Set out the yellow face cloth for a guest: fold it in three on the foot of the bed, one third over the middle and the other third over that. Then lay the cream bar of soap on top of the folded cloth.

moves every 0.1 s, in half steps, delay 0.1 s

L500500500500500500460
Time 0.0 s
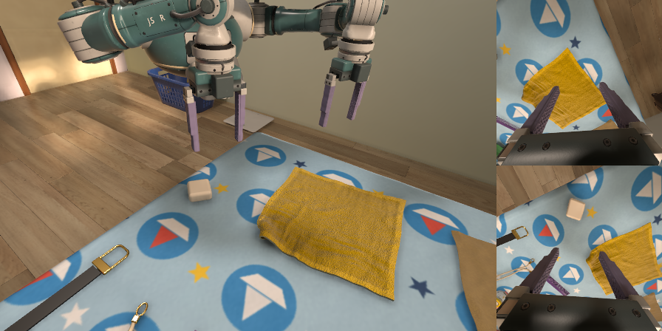C536 R487569363500600500588500548080e435523374 L557571397500600500588500547080e560523451

R495500498 L496504495497500499460
R485500493 L489508487495502498460
R464500483e466496493 L474518469492504494460
R444500473e448494491 L457528450487506492467
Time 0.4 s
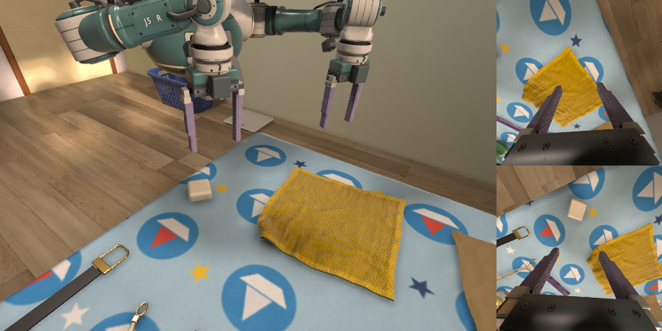C536 R485569362500600500588500547080e434523374 L555572396501600498588500547065e560523451

R428500466 L444538433481506490500
R421500463 L435544426477506489500
R418500461 L433546420474508488500
R418500461 L432546418474508488500
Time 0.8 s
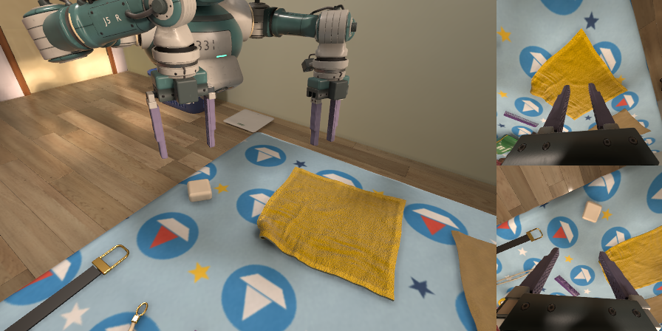C536 R472569356500600500588500548080e422523372 L545580383508599485590499543036e557526445

R418500461 L432544418474508488500
R418500461 L433544420476508487500
R417500459e444494509 L433544420476508487500e447524453
R416500460 L432544418474508488500e441524455
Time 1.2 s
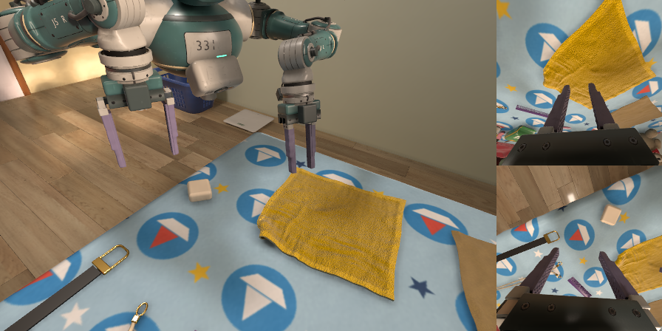C536 R456569348500600500588500548080e410524373 L531589367515594469592498538036e549532436

R420500461 L432544418474508486500e434528458
R423502464 L432544418474508486500e427532462
R439500471 L437544425474508488500
R457500479 L444546433479506488500
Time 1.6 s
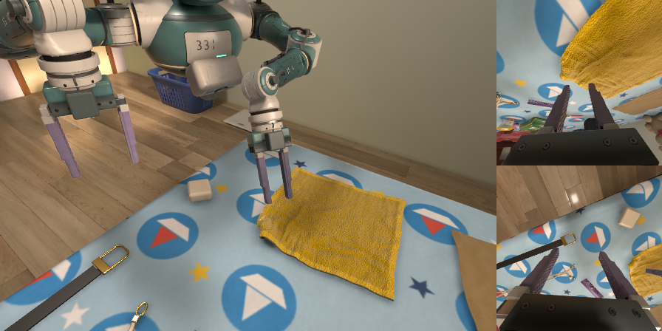C536 R440569341500600500588500548080e400523375 L518597351521586453594496534036e536537427

R477500489 L462544452485504493500
L482538474
L498526494
hold
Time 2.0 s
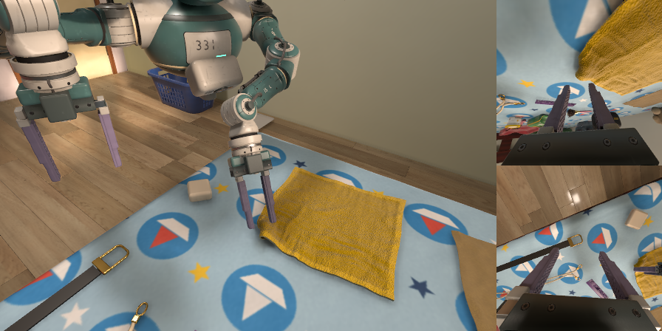C536 R436569339500600500588500547080e398523376 L511605343523581446595495532036e523543424

hold
L502500499
hold
L502502499
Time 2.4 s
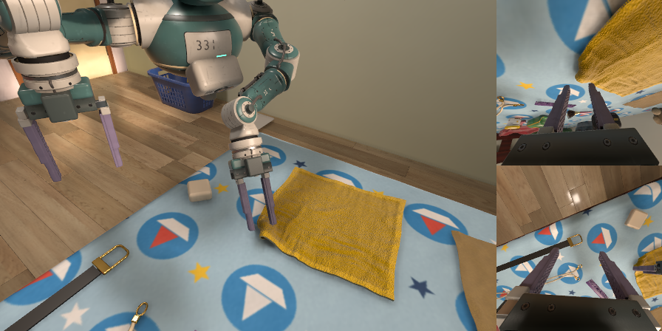C536 R436569339500600500588500548080e398523376 L511606343523581446595495532036e522544424

R500500500 L502514499
L500526500
L500534500
L498534501
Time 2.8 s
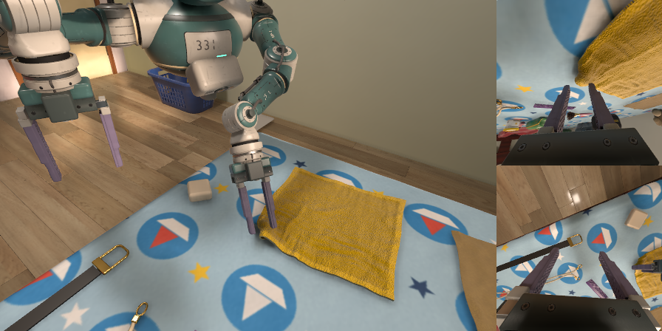C536 R436569339500600500588500548080e398523376 L511609343523581446595495532036e521546424

L500532500
L500526500
hold
L500506500
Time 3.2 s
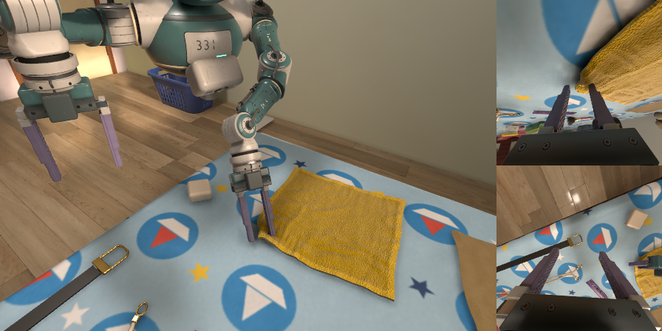C536 R436569339500600500588500548080e398523376 L511615343523581446595495532036e518549424

hold
hold
L501502502500500500491
hold
L503502501500500500482
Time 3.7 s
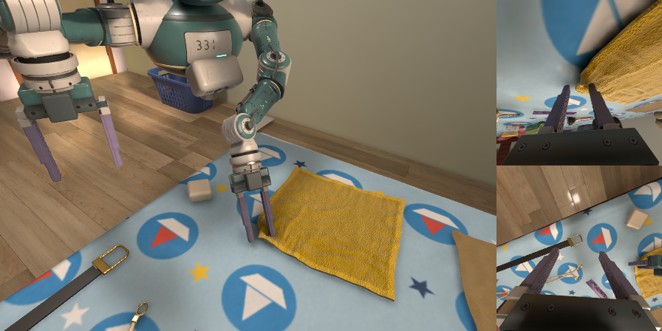C536 R436569339500600500588500548080e398523376 L511615343523580445595494532036e518549424

L505502502
L505504502501500502490
L506504504501500502491
L508504504501500502493
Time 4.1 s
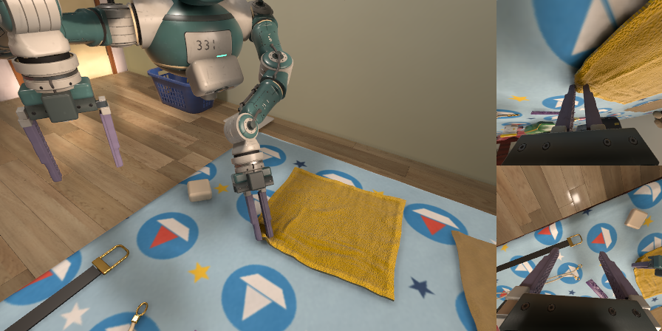C536 R436569339500600500588500548080e398523376 L513615343524580445595494532011e519549425

L508504506501500502495
L511504507
hold
L508506506
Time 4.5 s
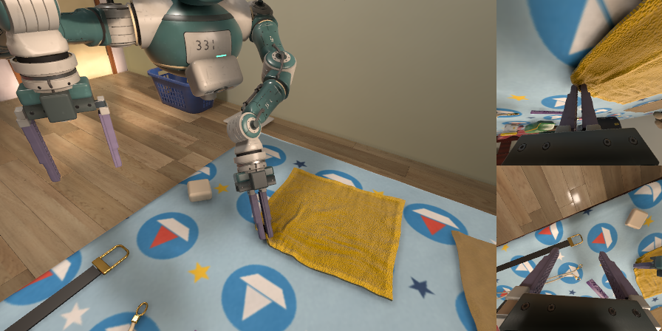C536 R436569338500600500588500548080e398523376 L514615343523580445595495532006e521549425

hold
L502506506502500499490
hold
L505500507503500501500
